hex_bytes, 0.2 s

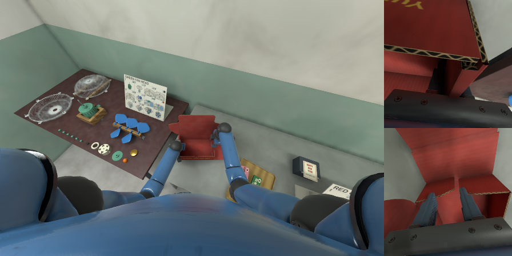R 156 828 410, -12 99 11, -2 11 -99, 45. L -94 888 410, 0 90 44, -100 -2 3, 18. Base. Camera 912, 0 84 54, 100 0 0

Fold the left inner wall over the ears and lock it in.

80080080080080080085E7F18087FC7D67DD80FA42800800800
